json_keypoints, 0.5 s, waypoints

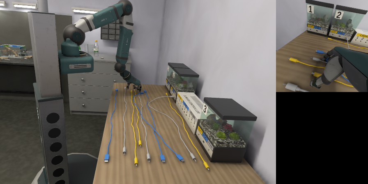R 490 31 27, 22 44 -87, 79 -60 -11, 53, tips 15 0 124, 15 93 126, 6 44 74. Base. Camera -203 -1050 491, 52 77 -35, 84 -53 8
{"arm": {"points": [463.9, -22.5, 131.2, 460.7, 52.8, 30.9, 518.7, 8.8, 22.8], "thumb": [15.3, 0.2, 124.3], "index": [15.2, 93.1, 125.6], "middle": [6.5, 43.8, 74.0]}, "base": [0.0, 0.0, 0.000]}

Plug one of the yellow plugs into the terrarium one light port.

{"arm": {"points": [451.7, -17.1, 124.4, 446.7, 58.3, 24.1, 506.2, 15.1, 16.0], "thumb": [15.4, 0.8, 124.3], "index": [14.9, 93.8, 125.4], "middle": [6.5, 43.8, 73.4]}, "base": [0.1, 0.0, 0.000]}
